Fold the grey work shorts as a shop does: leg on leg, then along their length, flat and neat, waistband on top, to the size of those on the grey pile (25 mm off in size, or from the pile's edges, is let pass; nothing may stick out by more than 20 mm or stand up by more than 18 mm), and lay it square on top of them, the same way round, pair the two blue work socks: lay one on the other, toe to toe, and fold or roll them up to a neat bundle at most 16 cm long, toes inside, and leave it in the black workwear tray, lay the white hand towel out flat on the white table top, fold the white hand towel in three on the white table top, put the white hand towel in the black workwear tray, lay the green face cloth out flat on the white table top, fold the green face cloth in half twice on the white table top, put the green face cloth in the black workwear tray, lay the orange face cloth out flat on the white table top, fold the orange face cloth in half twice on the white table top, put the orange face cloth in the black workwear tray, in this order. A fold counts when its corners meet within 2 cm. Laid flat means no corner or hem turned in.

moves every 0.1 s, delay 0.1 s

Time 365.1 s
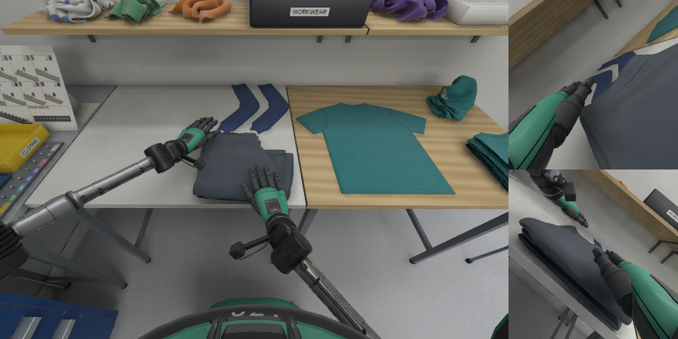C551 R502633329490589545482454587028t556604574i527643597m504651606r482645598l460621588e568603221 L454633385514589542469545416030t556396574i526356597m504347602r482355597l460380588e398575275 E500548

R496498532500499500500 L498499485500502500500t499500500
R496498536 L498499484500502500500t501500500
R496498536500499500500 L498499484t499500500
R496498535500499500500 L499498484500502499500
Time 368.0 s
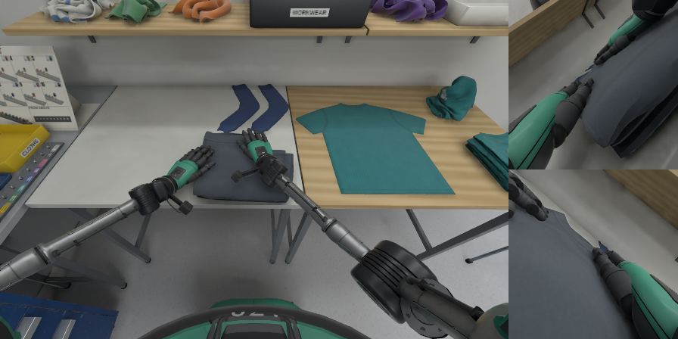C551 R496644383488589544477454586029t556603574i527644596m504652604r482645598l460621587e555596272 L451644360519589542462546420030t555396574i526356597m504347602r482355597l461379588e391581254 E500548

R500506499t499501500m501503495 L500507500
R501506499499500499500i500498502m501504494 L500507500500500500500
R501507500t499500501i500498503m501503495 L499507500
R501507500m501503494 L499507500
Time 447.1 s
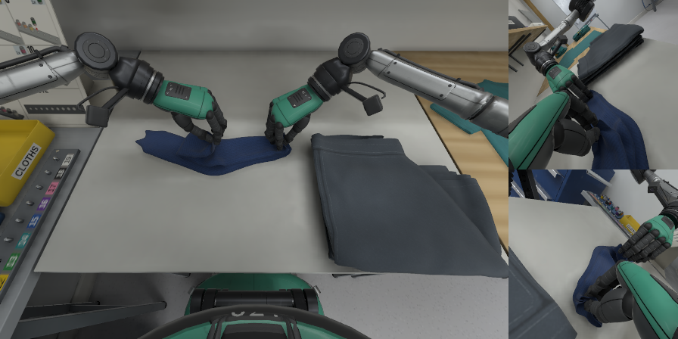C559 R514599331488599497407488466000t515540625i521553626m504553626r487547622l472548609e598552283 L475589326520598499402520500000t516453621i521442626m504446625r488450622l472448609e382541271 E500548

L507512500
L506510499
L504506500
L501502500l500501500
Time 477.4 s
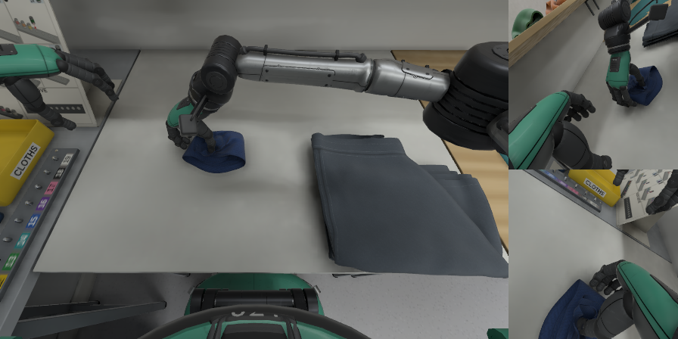C559 R464596327509600498404509528054t515513624i521581625m504581625r487582622l472583609e565542301 L423566325516598514427521435073t515497624i521409625m504409625r487408622l473407608e369527226 E500548

R500503500
R500503500
R501503500
R501503500
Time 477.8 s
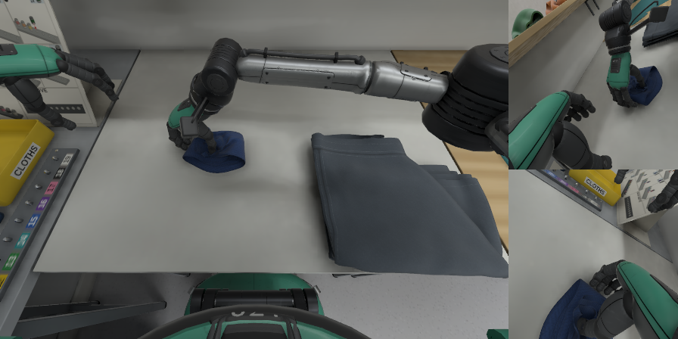C559 R465597327509600498404509528054t515512624i521581625m504581625r487582622l472583609e565542301 L423566325516598514427521435073t515497624i521409625m504409625r487408622l473407608e369527226 E500548

Rt499499500
R500503500
hold
hold
hold
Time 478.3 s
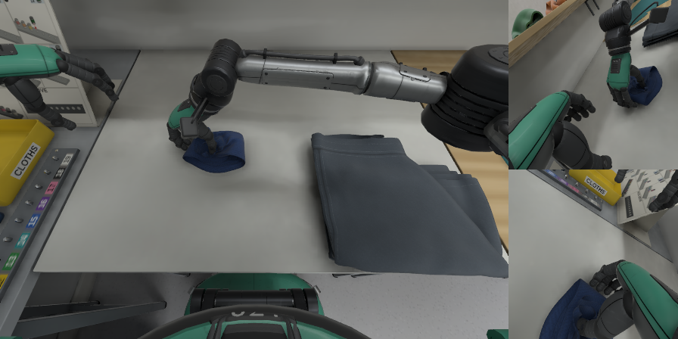C559 R464598327509600498404509528055t515512624i521581625m504581625r487582622l472583609e565542301 L423566325516598514427521435073t515497624i521409625m504409625r487408622l473407608e369527226 E500548

Rt499501500r500497500l500497500
Rt500507500i500497500m500498500r500494500l500495500
Rt500501500i500499500m500499500r500499500l501500500
Rt500505500i500498500m500499500r500497500l500497500
Rt500513499i500494500m500497499r500497500l500497500
Rt501520497i500491499m500495499
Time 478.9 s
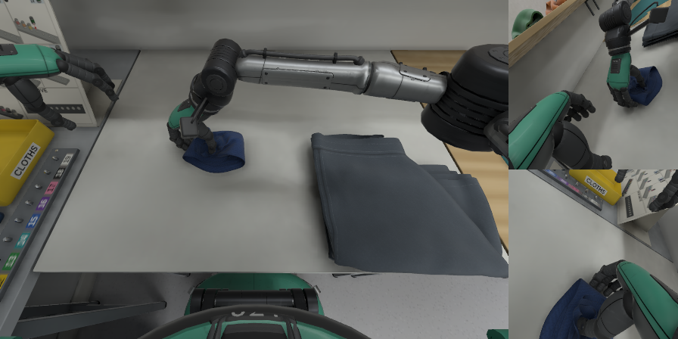C559 R465598327509600498404509528052t515513624i521580625m504580625r487578622l472580610e565542301 L423566325516598514427521435073t515497624i521409625m504409625r487408622l473407608e369527226 E500548

Rt502527494i499487498m500492498r500497500l500497500
Rt502528492i499486497m500491498r500496500l500496500
Rt502519495i500488498m500491499r500494500l500494500
R500503499t500508499i500493499r500493500l500493500
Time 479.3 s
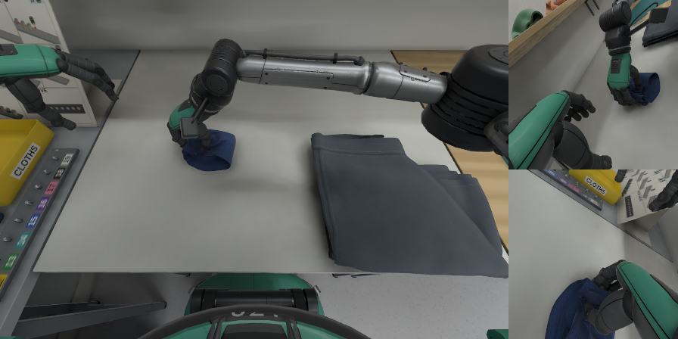C559 R465598327509600498404509528015t516539619i520566623m504571623r487573622l472575609e565542301 L423566325516598514427521435073t515497624i521409625m504409625r487408622l473407608e369527226 E500548

Rt500500502i500496500m500497501r500494500l500494500
Rt500497502i500497500m500498501r500494500l500495500
R501503500t500497502
Rt500493502i500499500m500500501r500499500l501500500
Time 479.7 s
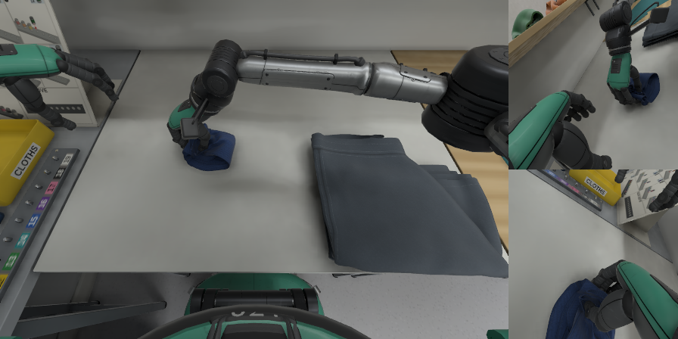C559 R464598327508600498404509528013t516538621i521566624m504567624r487566622l472567610e565543301 L423566325516598514427521435073t515497624i521409625m504409625r487408622l473407608e369527226 E500548

Rt499490503i500503501m500502501r500501500
Rt499495502i500501500m500501500r500499500l500499500
Rt500501501i500498500m500498500
Rt500504499i500496499m500497499
Rt501509498i500493499m500496499
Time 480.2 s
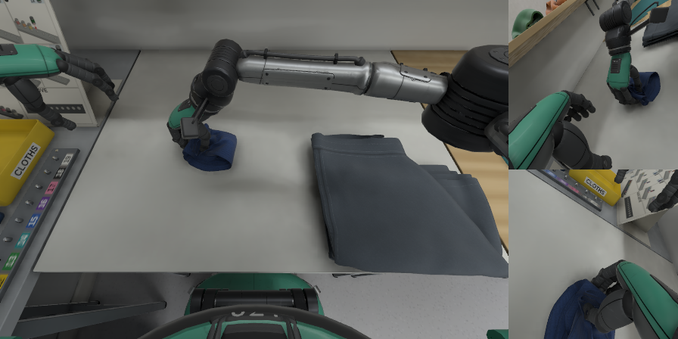C559 R464598327508600498404509528017t516535622i521567625m504568625r487564622l472566610e566543301 L423566325516598514427521435073t515497624i521409625m504409625r487408622l473407608e369527226 E500548

Rt502519493i500488497m500493498r500498500l500498500
Rt503526488i499484495m500492497
Rt503527486i499484494m500491497r500498500l500498500
R500503500t504527486i499483494r500498500l500498500
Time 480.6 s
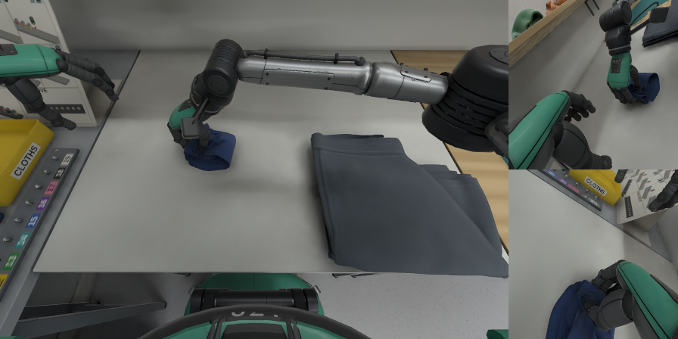C559 R465598327508600498404509528008t516540621i521563624m504563624r487563622l472565610e565543301 L423566325516598514427521435073t515497624i521409625m504409625r487408622l473407608e369527226 E500548

R500503500m501492497r500498500
Ri499482494m501491497r500497500l500498500
Rt504527486l501498500
Ri499481493
Rt504528485m500491497r500498499
Rm500490497l500499500
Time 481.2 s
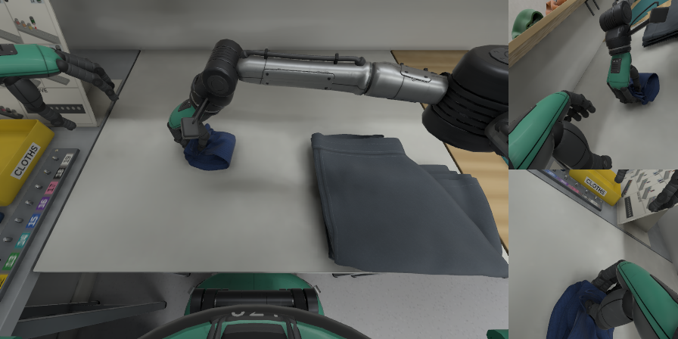C559 R465598327508600498404509528006t515541621i520563625m504562625r487560622l473561610e566543301 L423566325516598514427521435073t515497624i521409625m504409625r487408622l473407608e369527226 E500548

hold
Rt504529485i500480493r501498500l500499500
Rm501490496
Rl500499500
Rt504530484i499479492m501489496r500497499l500498500
hold
R500499500
R501497500
R502495500
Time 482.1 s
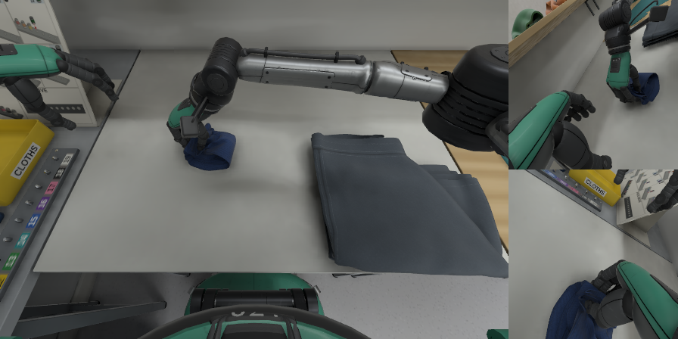C559 R465597327508600498404509528006t516541622i521562625m504561625r487558622l473558609e566542301 L423566325516598514427521435073t515497624i521409625m504409625r487408622l473407608e369527226 E500548

R503491499t504531483m501489495
R503489499
R502488500i499479492r500497500
R503486500
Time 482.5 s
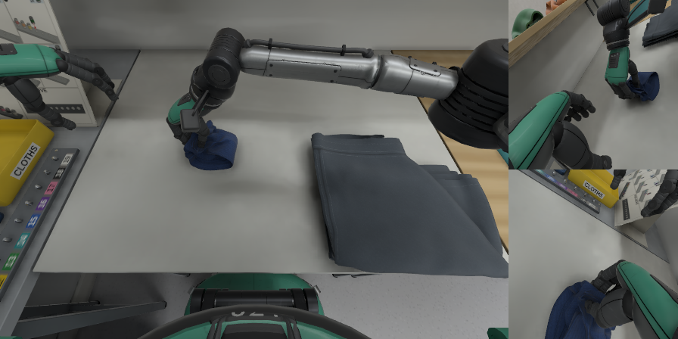C559 R466593327508600498404509528005t516541622i521562625m504561625r487558622l473558609e567541301 L423566325516598514427521435073t515497624i521409625m504409625r487408622l473407608e369527226 E500548

R506481500500502502500l500499500
R509477501501503503500
R510475501501503503500
R510475501501503503500
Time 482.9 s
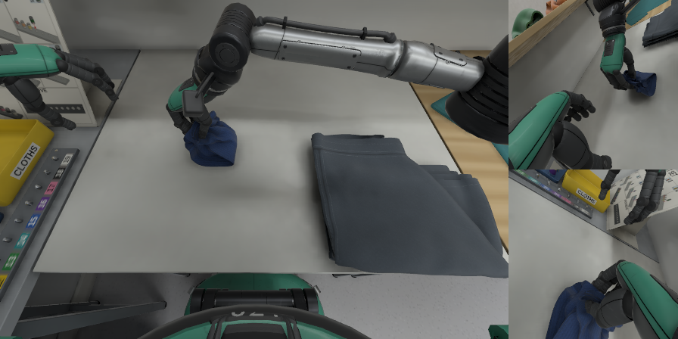C559 R468585327505600499405505530005t515541622i519562625m504561625r487557622l473557609e570538301 L423566325516598514427521435073t515497624i521409625m504409625r487408622l473407608e369527226 E500548

R510475501501503504500e516489496
R512476502501503504500i501478491m500488495
R518479503502505504500
R523482504502506504500
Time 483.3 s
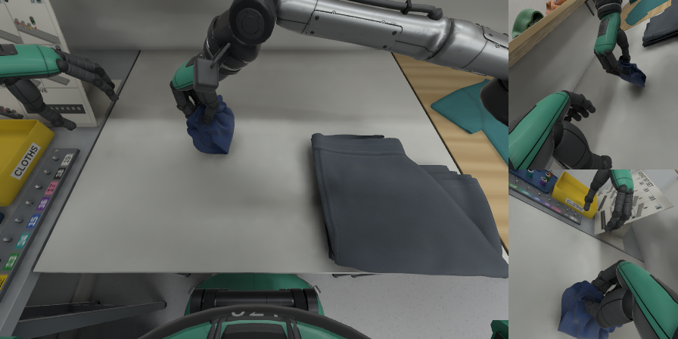C559 R473574328499600501406499535005t516541622i522562625m504561625r487557623l473557609e577534299 L423567325516598514427521435073t515497624i521409625m504409625r487408622l473407608e369527226 E500548

R525482505502506505500
R525481506502505505500
R524482506502505505500
R524482505503506505500
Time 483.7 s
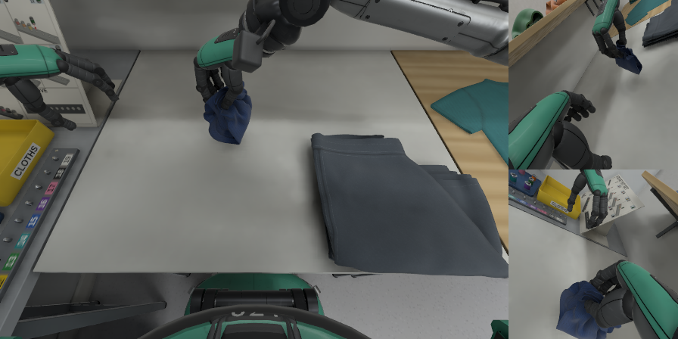C559 R484566330492600505410491543005t516541622i524562625m503561625r487557623l473557609e589533294 L423567325516598514427521435073t515497624i521409625m504409625r487408622l473407608e369527226 E500548

R524483505503506505500t504532483
R524482505502506505500
R524482505502505505500e521494483
R524482505502505505500
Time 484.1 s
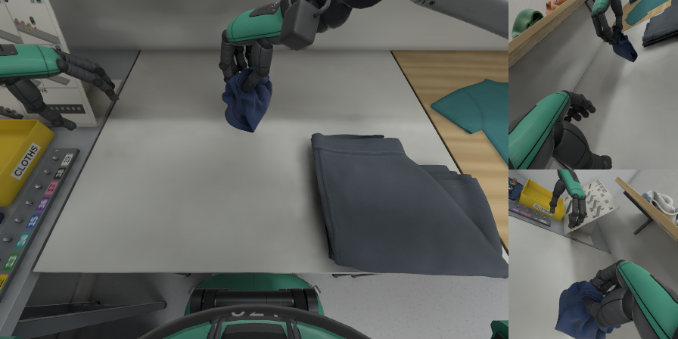C559 R494558333484598510415482550005t516542622i524562625m503561625r487557623l473557609e599533287 L423567325516598514427521435073t515497624i521409625m504409625r487408622l473407608e369527226 E500548

R525482506503506504500
R521485504502505504500
R511491502
Rl500499500
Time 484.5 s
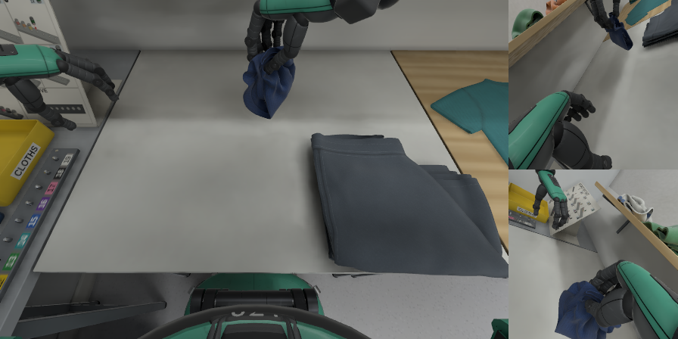C559 R503552335479597515421475555005t516542623i524562625m503562626r487557623l473557609e607531279 L423567325516598514427521435073t515497624i521409625m504409625r487408622l473407608e369527226 E500548

hold
hold
R500500500
hold
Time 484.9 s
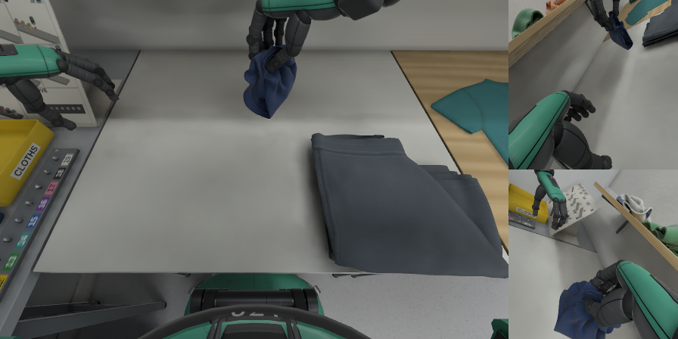C559 R504551335479597514421475555005t516542623i524562625m503562626r487557623l473556609e607531279 L423567325516598514427521435073t515497624i521409625m504409625r487408622l473407608e369527226 E500548

hold
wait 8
R500497500 L500497499
R500493499501501500500e499500499 L500493499e500492499
R500487499e498498498 L500488499e500485499
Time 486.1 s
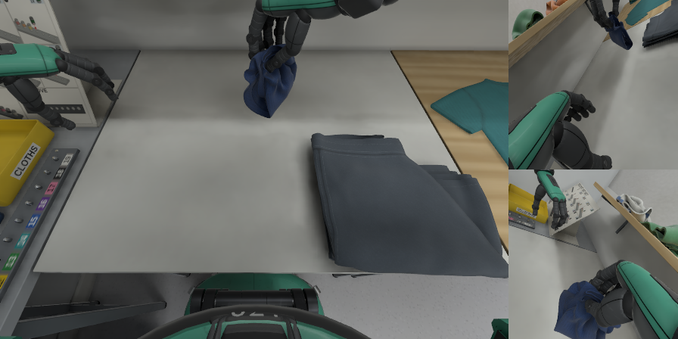C559 R503551335479597514421475555005t516542623i524562625m503562626r487557623l473556609e607531279 L423566325516598514427521435073t515497624i521409625m504409625r487408622l473407608e369527226 E500548

R500483499e497492497 L500483499e500481499
R500481499e496489496 L500481499e500480500
R500477499e496485496 L500477500e500477500
R500474499e496484496 L500474500e500477499
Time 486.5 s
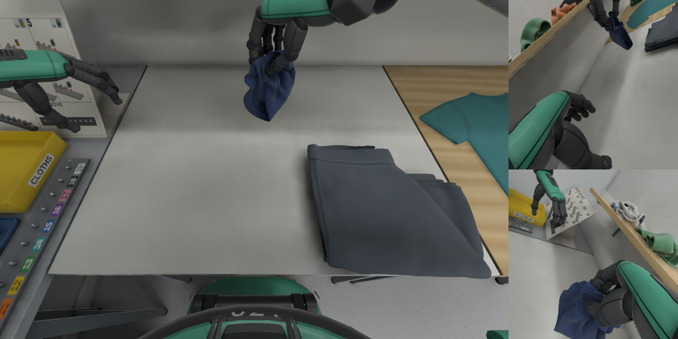C557 R503551338479597515421474556005t515542623i524562625m503562626r487557623l473556609e606537282 L423567329516598514427522435073t515497624i521409625m504409625r487408622l473407608e369529229 E500548

R500476500500500500500e496484496 L500476499e500479499
R500477500e496482496 L501477500e500478499
R500479500e497482496 L500479500e500479499
R500480500e497483496 L500480500e500481499
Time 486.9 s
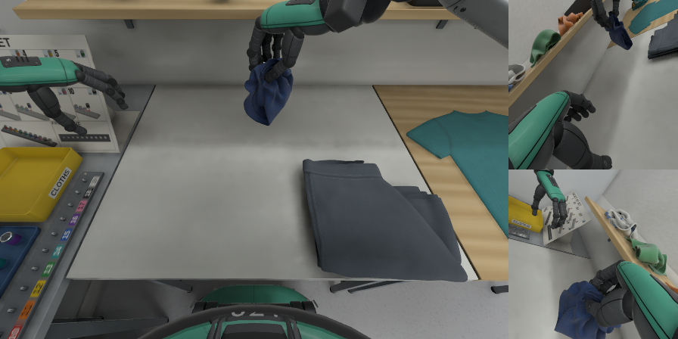C554 R503551343479597515421474555005t515542623i524562625m503562626r487557623l473556609e604540285 L423567333516598514427521435073t515497624i521409625m504409625r487408622l473407608e369529234 E500548

R500480500e497483496 L500479500e500481499
R500479500e497482496 L500478500e500480499
R500480500e497482496 L500480500e500480499
R500479500e498481496 L500480500e500479500
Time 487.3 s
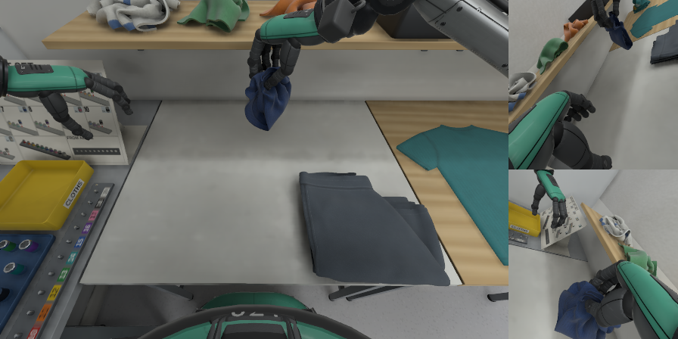C552 R503553347479597515421474555005t515542623i524562625m503562626r487557623l473556609e602543288 L423568337516598514427522435073t515497624i521409625m504409625r487408622l473407608e369531237 E500548

R500479500e497481497 L500479500e500479499
R500478500e497482497 L500478500e500480499
R500480500e497482497 L500479500e500480500
R500480500e498481497 L500480500e500479500
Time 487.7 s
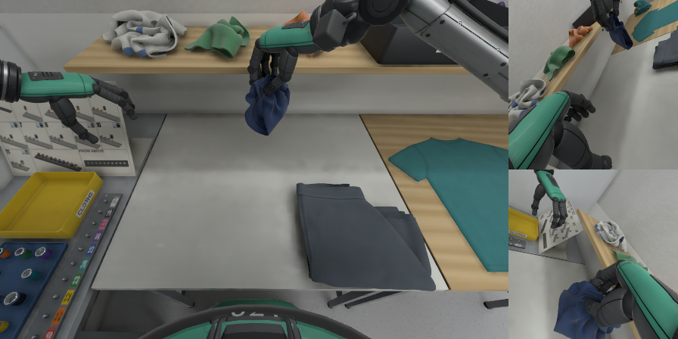C550 R503554350479597515421474555005t515542623i524562625m503562626r487557623l473556609e601545290 L423569340516598514427522435073t515497624i521409625m504409625r487408622l473407608e369533241 E500548

R500479500e498481497 L500479500e500479500
R501479500e497482498 L500479500e500479500
R500479500e497482498 L500479500e500480500
R500479501e497482499 L501479500e500480500
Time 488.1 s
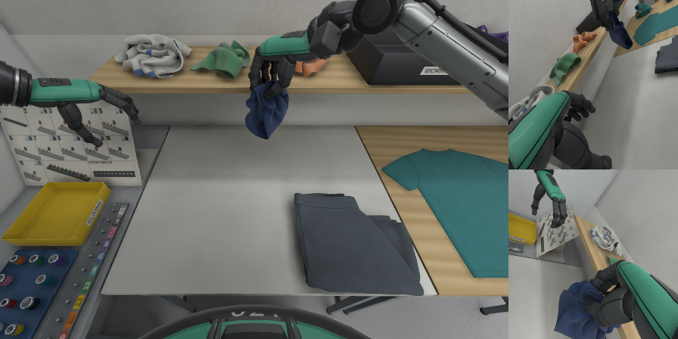C549 R503555353479597515421474556005t515542623i524562625m503562626r487557623l473556609e600547291 L422570343516598514427521435073t515497624i521409625m504409625r487408622l473407608e369534243 E500548

R500480501e497483498 L501480500e500481500
R500481500e498484498 L500481500e500481500
R500481500e498484499 L500482500e500482500
R500482500e497485499 L500481501e500482500
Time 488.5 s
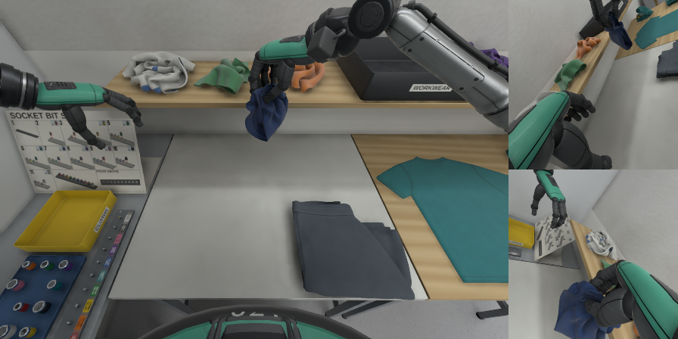C548 R503556354479597515421474555005t515542623i524562625m503562626r487557623l473556609e599548292 L423571345516598514427521435073t515497624i521409625m504409625r487408622l473407608e369535245 E500548

R500482500e497486499 L500482500e500482500
R500482500e497486499 L500482500e500482500
R500484500e497488499 L500484500e500483500
R500488500e497490498 L500488500e500484500
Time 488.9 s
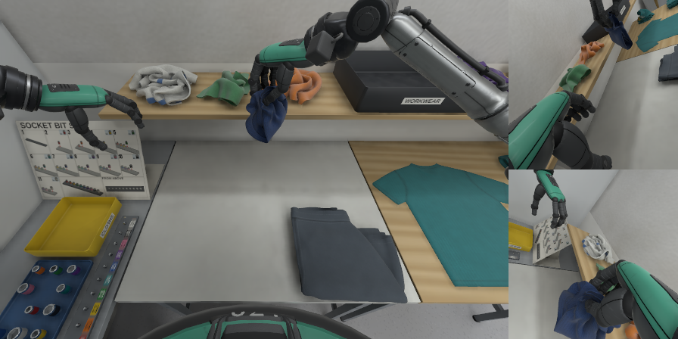C548 R503556356479597515421474555005t515542623i524562625m503562626r487557623l473556609e597551293 L423571346516598514427521435073t515497624i521409625m504409625r487408622l473407608e369535246 E500548

R500492500e497495499 L500493500e500489500
Re497500500 L500497500
hold
hold
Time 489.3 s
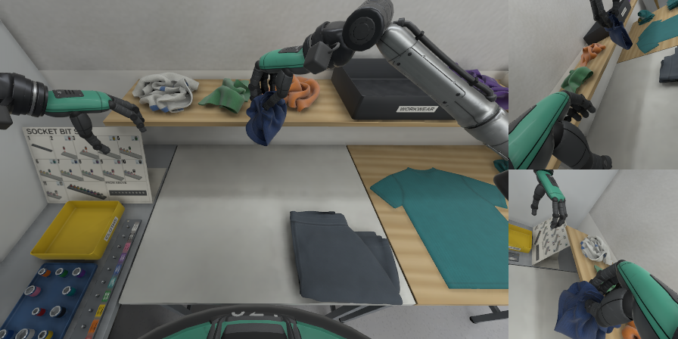C547 R503559356479597515421474556005t515542623i524562625m503562626r487557623l473556609e596553292 L423574346516598514427521435073t515497624i521409625m504409625r487408622l473407608e369535246 E500548

hold
hold
hold
E500494
E500474
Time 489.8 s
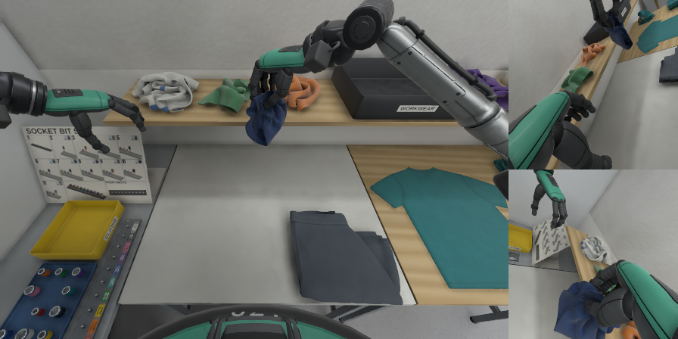C547 R503558356479597515421474556005t515542623i524562625m503562626r487557623l473556609e596553292 L423573346516598514427521435073t515497624i521409625m504409625r487408622l473407608e369535246 E500548

E500450
E500437
E500446
hold
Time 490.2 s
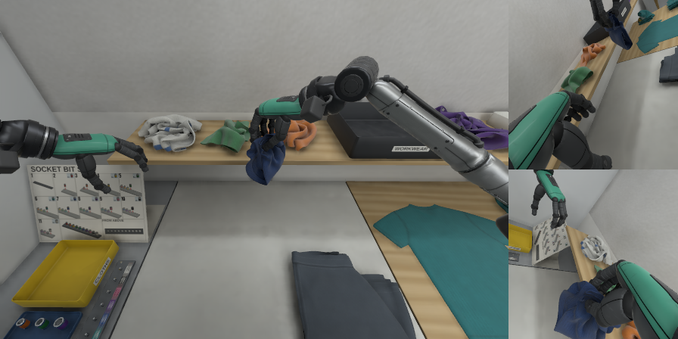C536 R503562354479597515421474555005t515542623i524562625m503562626r487557623l473556609e596556291 L422577344516598514427521435073t515497624i521409625m504409625r487408622l473407608e369538244 E500537

hold
hold
hold
hold
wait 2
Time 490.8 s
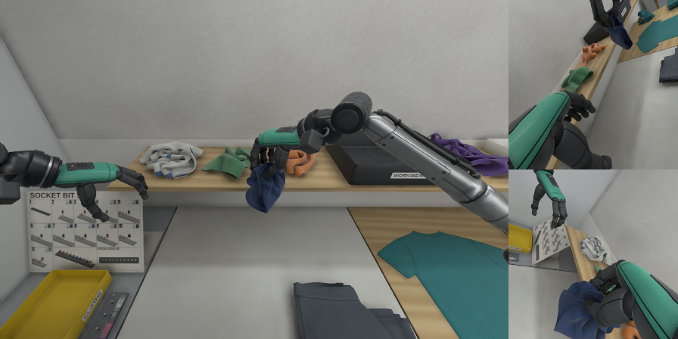C532 R503563353479597515421474555005t515542623i524562625m503562626r487557623l473556609e596558290 L422578343516598514427521435073t515497624i521409625m504409625r487408622l473407608e369540243 E500532

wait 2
R501500501 B499499502
R501500502 B498497504
R501499502500501500500 B497495506
R502498502500502500500 B496494508
R503499504500503500500 B495493510
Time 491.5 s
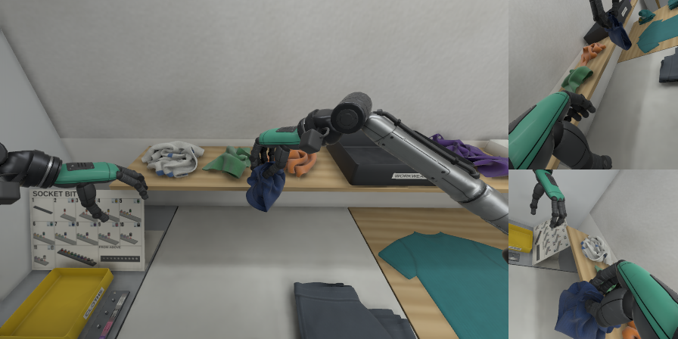C532 R503563354479597515421475556005t515542623i524562625m503562626r487557623l473556609e596558290 L422578343516598514427521435073t515497624i521409625m504409625r487408622l473407608e370540243 E500532

R503500505500503500500 B494492512
R502500506500503500500 B493490514
R502499506500503500500 B493489515
R504499506500503500500 B492489516
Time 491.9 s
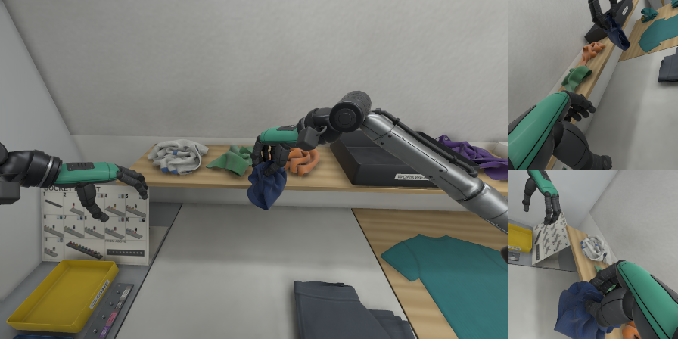C532 R504563356480597516423475559005t515542623i524562625m503562626r487557623l473556609e596557291 L422578343516598514427521435073t515497624i521409625m504409625r487408622l473407608e370540243 E500532

R504500507500503500500 B491488517
R503499508500504500500 B491487518
R503499507501504501500 B491487518
R504500508501503500500 B491487518
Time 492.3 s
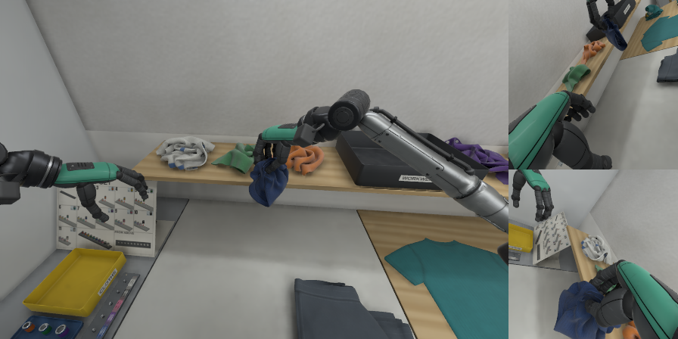C532 R505563360481597516426475563005t515542623i524562625m503562626r487557623l473556609e595557291 L422578343516598514427521435073t515497624i521409625m504409625r487408622l473407608e370540243 E500532

R504500508500504500500 B491487519
R503499508500504500500 B491487519
R503499508500504500500 B491487518
R504499507500503500500 B492487517
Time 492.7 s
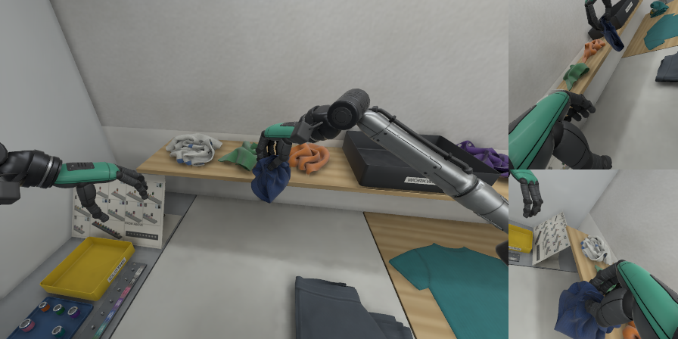C532 R507563363482597518430475567005t515542623i524562625m503562626r487557623l473556609e594557292 L422578343516598514427521435073t515497624i521409625m504409625r487408622l473407608e369540243 E500532

R504500506500503500500 B492488516
R504500506501503500500 B492489515
R503500506501503500500 B493490514
R502499505500503500500 B494492513
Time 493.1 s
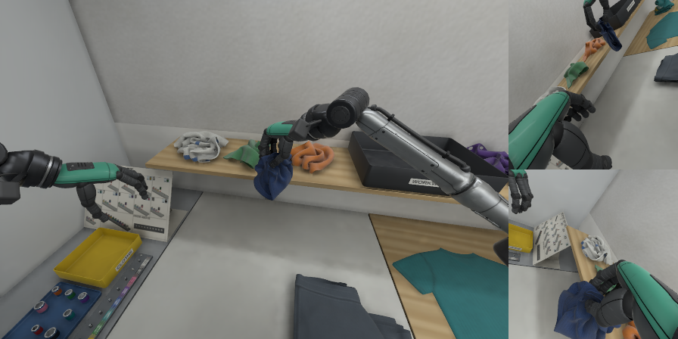C532 R508563366482597519433474570005t515542623i524562625m503562626r487557623l473556609e594557292 L422578343516598514427521435073t515497624i521409625m504409625r487408622l473407608e369540243 E500532

R501500505 B495493511
R501500504500502500500 B496494508
R501500503 B497495506
B498497505
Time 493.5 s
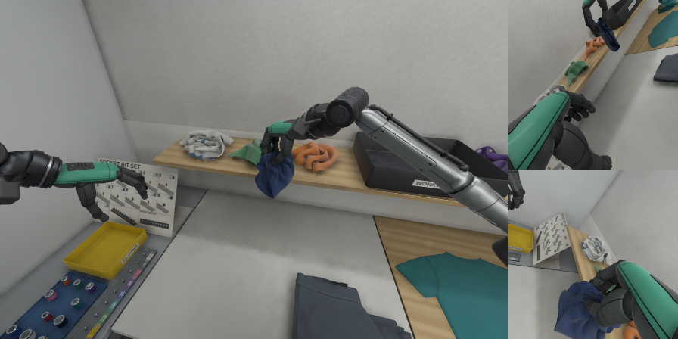C532 R509563368483597519436474572005t515542623i524562625m503562626r487557623l473556609e594557293 L422578343516598514427522435073t515497624i521409625m504409625r487408622l473407608e370540243 E500532

R501499501 B499498503
R501499501
R501500501500501500500 B499500501
R502500501 B499500502
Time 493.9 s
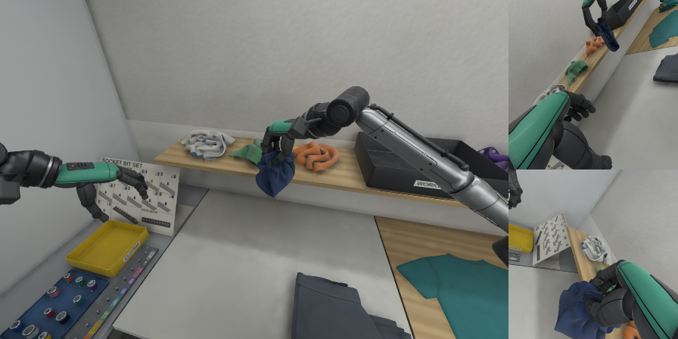C532 R510563369483597519436474572005t515542623i524562625m503562626r487557623l473556609e593556292 L422578343516598514427521435073t515497624i521409625m504409625r487408622l473407608e369540243 E500532

R503500500500501500500 B499499503
R504499500 B499498504
R505499500500501500500 B499498506
R506500500500502500500 B499498507
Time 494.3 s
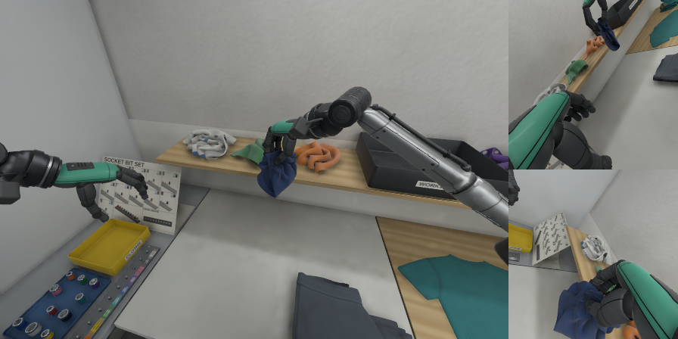C532 R511563369483597519437474573005t515542623i524562625m503562626r487557623l473556609e594556292 L422578343516598514427522435073t515497624i521409625m504409625r487408622l473407608e370540243 E500532

R505500501500502500500 B498498508
R505499501500502500500 B498498509
R507499500500502500500 B498498510
R508499501500502500500 B497497512
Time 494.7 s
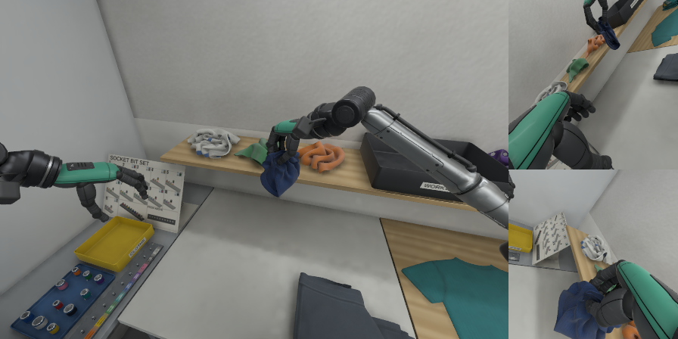C532 R513563369484597520439475575005t515542623i524562625m503562626r487557623l473556609e595556291 L422578343516598514427521435073t515497624i521409625m504409625r487408622l473407608e369540243 E500532

R509500501500503500500 B497496513
R510499501500503500500 B497496513
R511499501500503500500 B497496514
R511500501500503500500 B496496516
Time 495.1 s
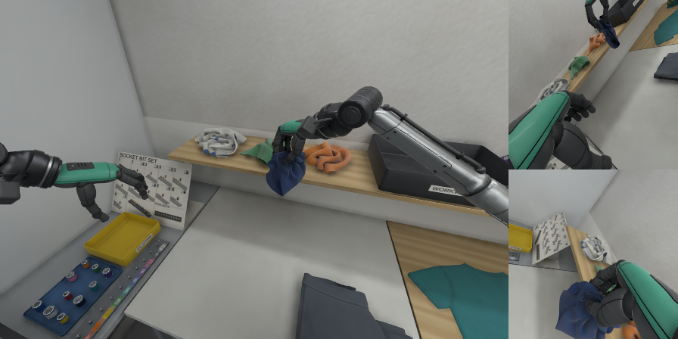C532 R517563370485597520442475577005t515542623i524562625m503562626r487557623l473556609e597556290 L422578343516598514427522435073t515497624i521409625m504409625r487408622l473407608e369540243 E500532

R511500501501503500500 B496496517
R511499501500503500500 B496495517
R512499500500504500500 B496495518
R514500501500504500500 B496495519
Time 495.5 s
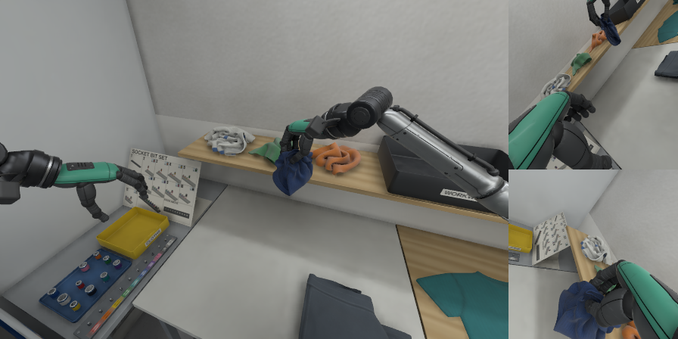C532 R522563371486597521446475580005t515542623i524562625m503562626r487557623l473556609e600556288 L422578343516598514427522435073t515497624i521409625m504409625r487408622l473407608e370540243 E500532

R514500501500504500500 B496494519
R515500501500504500500 B495494520
R516500500500504500500 B495494521
R515499499500504500500 B495494522
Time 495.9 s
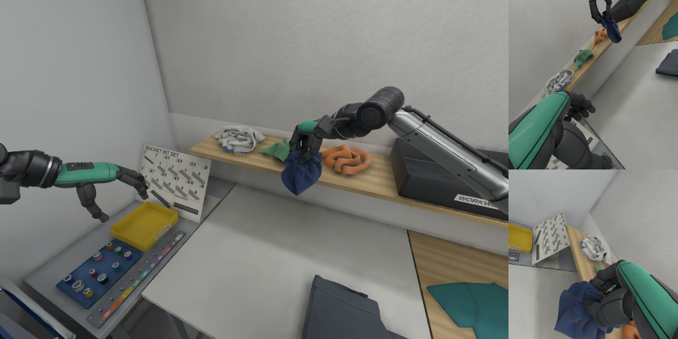C532 R528563371487597522451475583005t515542623i524562625m503562626r487557623l473556609e602556285 L422578343516598514427521435073t515497624i521409625m504409625r487408622l473407608e369540243 E500532

R515499499500505500500 B495494522
R515500499500505500500 B495494523
R516500499500505499500 B495494523
R517500499500505499500e509496491 B494494523
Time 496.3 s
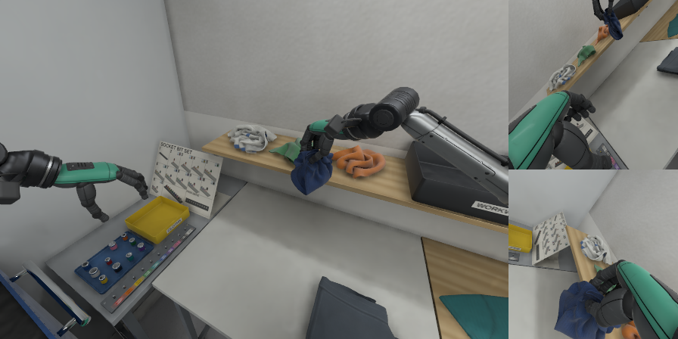C532 R535563371488597523457474586005t515542623i524562625m503562626r487557623l473556609e606556282 L422578343516598514427522435073t515497624i521409625m504409625r487408622l473407608e370540243 E500532

R517499498500505500500e509495491 B494493524
R516499497500505500500e509497490 B495493525
R517500497500505500500 B495493525
R518500499500505500500 B494493524
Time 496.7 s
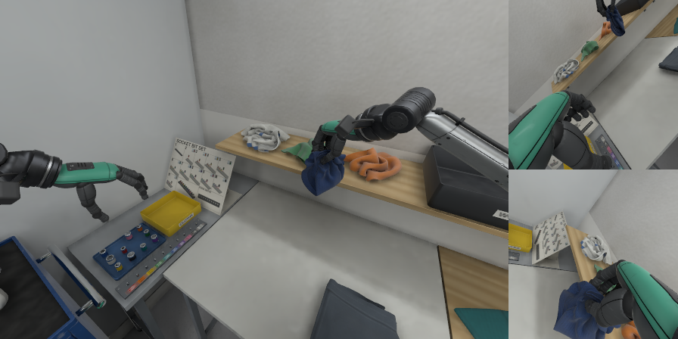C532 R542563370491597524463475589005t515542623i524562625m503562626r487557623l473556609e609554278 L422578343516598514427522435073t515497624i521409625m504409625r487408622l473407608e369540243 E500532

R517500498500505500500 B494493524
R517499496500505500500 B495493525
R516499496500505500500 B494493525
R517500497500505500500 B494493525
